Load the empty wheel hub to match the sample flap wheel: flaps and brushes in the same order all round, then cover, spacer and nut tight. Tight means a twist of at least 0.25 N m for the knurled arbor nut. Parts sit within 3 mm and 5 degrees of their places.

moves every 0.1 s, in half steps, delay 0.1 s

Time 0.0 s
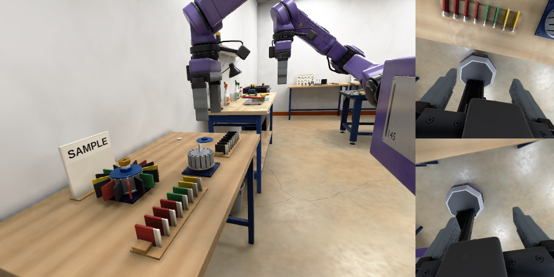C516 R565507437500600500534500594094e636490460 L498520377500600500534500594094e544460307

hold
B500500497
B500500490
B500500479
R502500502 B500500468
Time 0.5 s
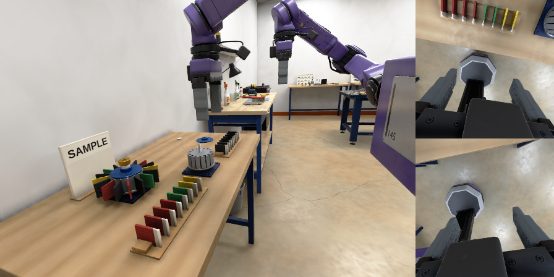C516 R568507438500600500536500593094e639490460 L499520379500600500536500593094e544460309

B500500458
R504500502 L502500504 B500500449
B500500441
L502500502 B500500434
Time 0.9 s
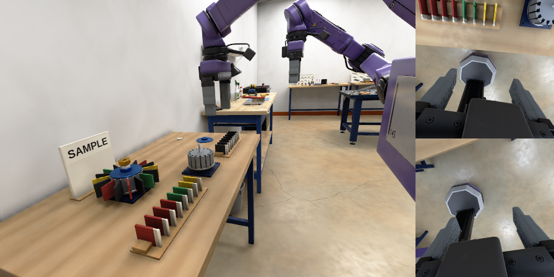C516 R581507444500600500547500588094e652490457 L506520393500600500547500588094e542460316

R502500500 B500500427
B500500422
L502498500 B500500418
L502498500 B500500416
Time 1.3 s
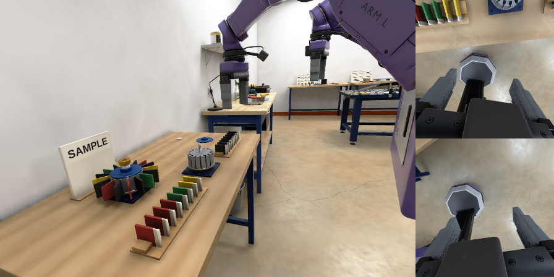C516 R610507450500600500566500575094e684491445 L525520419500600500566500575094e542460337

B500500414
B500500414
B500500416
B500500419
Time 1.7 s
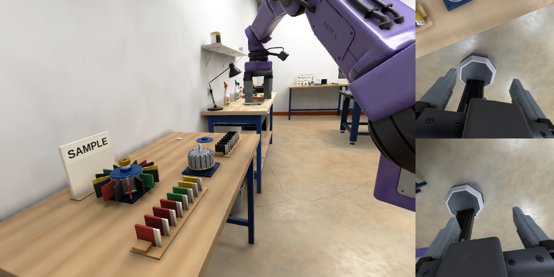C516 R640507449500600500582500557094e711491426 L550520439500600500582500557094e546460356

B500500423
B500500429
B500500436
B500500444
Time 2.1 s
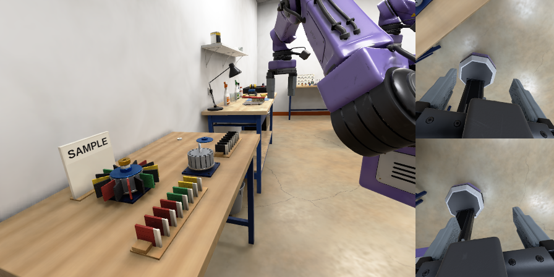C516 R664507443500600500592500538094e729491406 L574520451500600500592500539094e554460370

B500500453
L496500498 B500500462
B500500472
R496500500 B500500483
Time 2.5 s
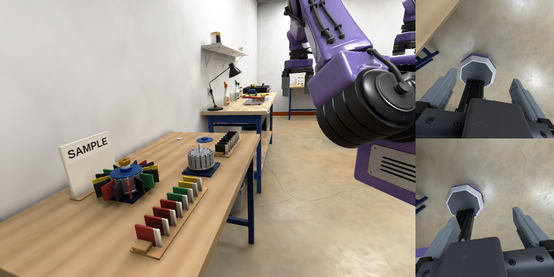C516 R677507437500600500596500528094e737491393 L589520456500600500596500528094e559460377

L496500500
B504500506
R496498500 B511500518
B519500530
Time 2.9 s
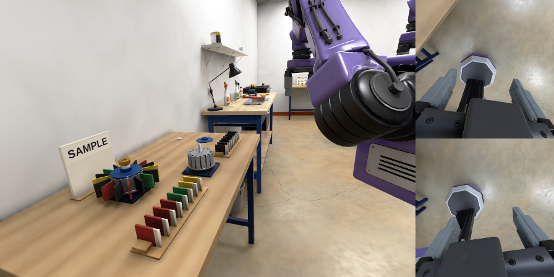C516 R676507438500600500596500528094e736490395 L587520456500600500596500528094e558460379

R493502509 L495504506 B526501542
B533502553
L494502502 B539502562
B544503567
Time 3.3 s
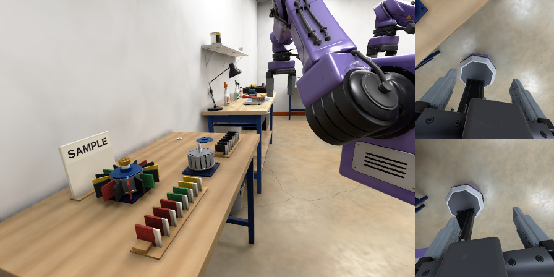C516 R655507458500600500591500541094e721490423 L565520463500600500591500542094e547460381

R496498500 L496500498 B548503574
L496500498 B551504579
B552504582
B553504584
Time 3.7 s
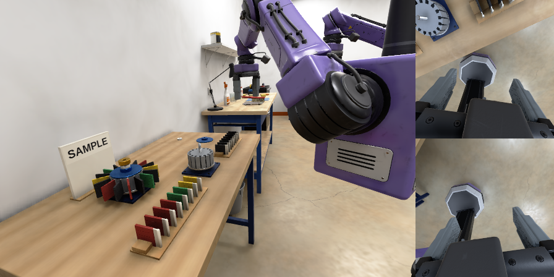C516 R618507481500600500580500561094e690490462 L529520466500600500579500561094e529460382

B553504581
B551504579
B548504575
B544503568
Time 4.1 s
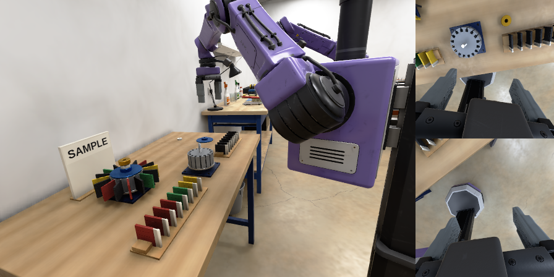C516 R575507496500600500564500577094e650490493 L492520461500600500563500577094e512460379

B539503559
B533502551
B527502541
R506498498 B519501529
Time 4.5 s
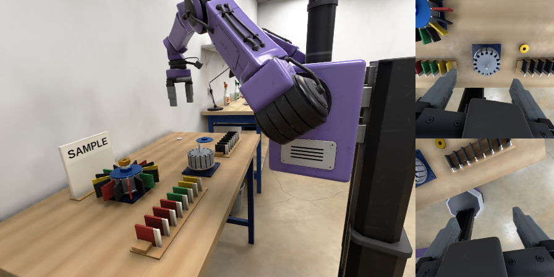C516 R545507500500600500551500586094e619490509 L468520453500600500551500586094e500460376

L506498501 B512501518
R510498499
hold
hold
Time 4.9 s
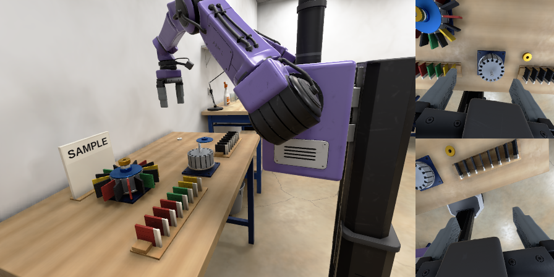C516 R539507501500600500549500587094e613490512 L463520452500600500549500587094e498460375

L502498500
hold
hold
hold
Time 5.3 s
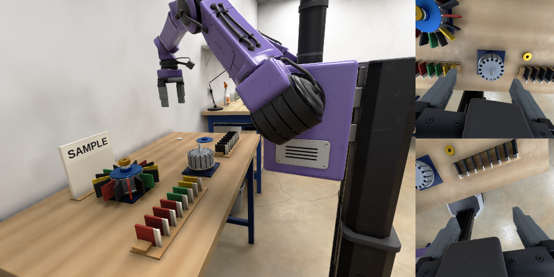C516 R539507501500600500549500587094e613490512 L464520452500600500548500588094e498460375

hold
R494534497500498500460 B500500500
R481568492500498500460
R463604485500496500460
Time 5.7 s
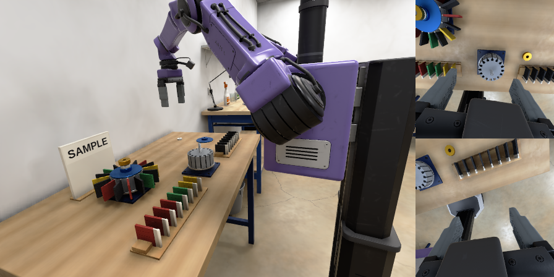C516 R539510500500600500548500588067e613491512 L464520451500600500548500588094e498460375

R448616482500494500465
R438626477500492500500
R434630473500490502500
R431632472500490502500
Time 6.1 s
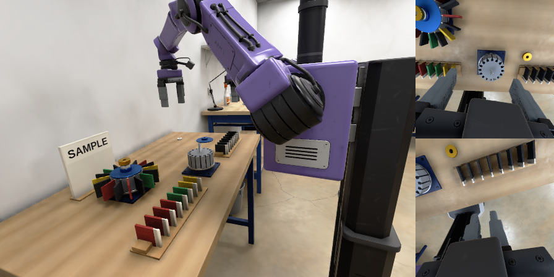C516 R528533497501600500544499590019e607496515 L464520452500600500548500588094e498460375

R431632472500490504500e441512513
R432628474500490504500e433512512
R434620473500492504500e429514510
R442606477500492502500
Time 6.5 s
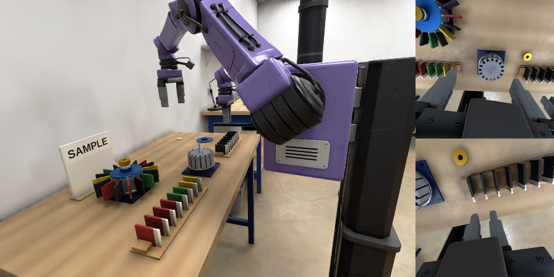C516 R516556492501600500539499592019e596497517 L464520452500600500548500588094e498460375

R450590480500494502500
R465568487
R479548492
R490526495498498502500
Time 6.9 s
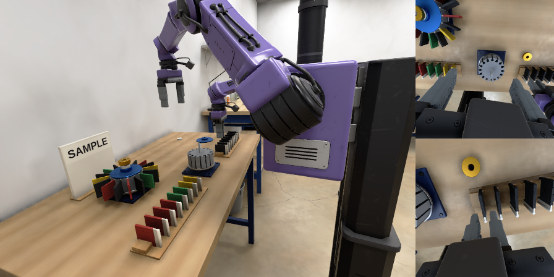C516 R509570489501600500536499593019e586498518 L463520452500600500548500588094e498460375

R496510498
hold
R500498500500500502500
hold
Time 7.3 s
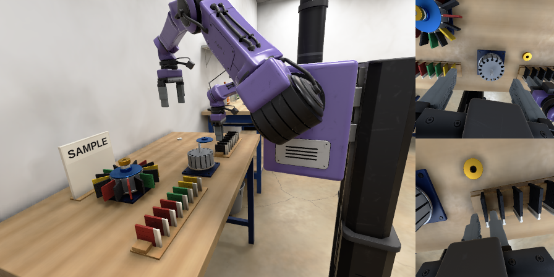C516 R509571489500600500536500593019e586499518 L464520452500600500548500588094e498460375

hold
R500506500 L502526482500498500460
R500514500 L505554461500498500460
R500524498 L508582425500496500460
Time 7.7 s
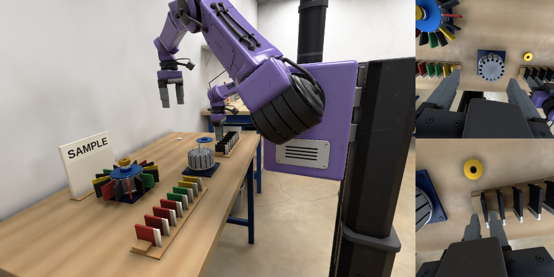C516 R509572489500600500536500593019e586499518 L464522450500600500548500588068e498459375

R498530498 L512592399500494500465
R498536498 L516598376500492500500
R500538498e494516502 L519602366500492500500
R500534500e494518502 L519604364500492500500
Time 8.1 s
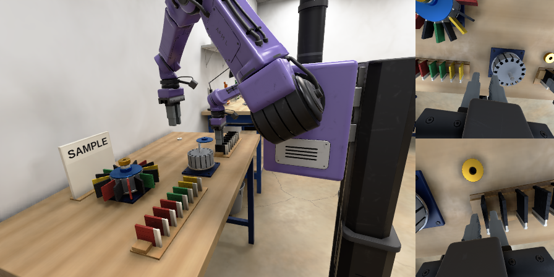C516 R509578489500600500536500593019e584501518 L466541429500600500544500590019e499452360

R500526500 L519604364500492498500
R500518502 L519600366498490498500e493490442
R500512500 L517596370498490498500
R500506500 L516584384498492500500
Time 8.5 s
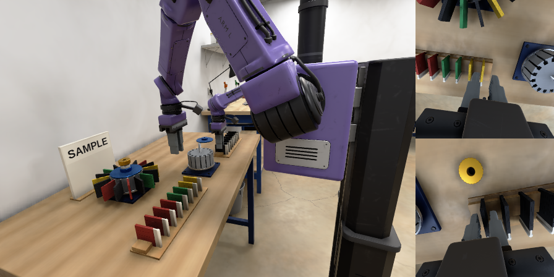C516 R509582489500600500536500593019e584503518 L469560406500600500539500592019e498450349

R500502500500500500481 L514572403500494500500
L510552431
R500498500 L506536457
R500482500 L502518482
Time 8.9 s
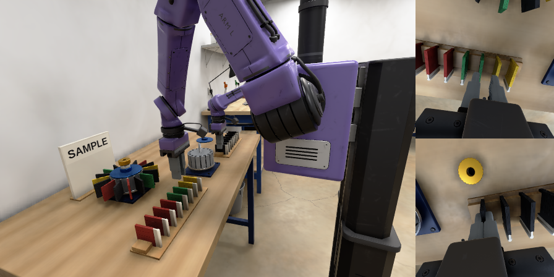C516 R509583489500600500536500593005e584503518 L471570392500600501536499593019e497450346

R498462498
R487444491500504500500
R472436480500508500500
R445432464500516500500e442462483
